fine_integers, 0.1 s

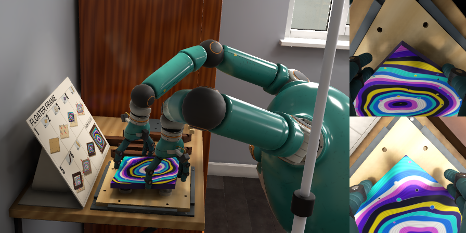R 554 88 67, 17 -13 -98, -54 -84 2, 107, tips 0 -61 146, 12 60 148, -12 66 146. L 416 186 66, 8 -6 -99, 67 74 1, 100, tips 0 59 146, 12 -58 146, -12 -59 146. Base. Camera 135 1343 736, 21 -91 -36, -97 -24 5
55398,8800,6693,29270,-8458,3008,10682,0,-6120,14636,1151,5962,14750,-1152,6583,14636,41638,18604,6632,10893,28405,-452,10046,0,5929,14568,1151,-5791,14625,-1152,-5863,14650,0,0,0

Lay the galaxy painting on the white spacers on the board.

55075,9117,6714,29338,-8369,2925,10525,0,-6032,14648,1151,6062,14750,-1151,6383,14663,41819,18470,6779,10927,28313,-452,9921,0,6013,14599,1152,-5827,14620,-1151,-5597,14718,18,-5,1
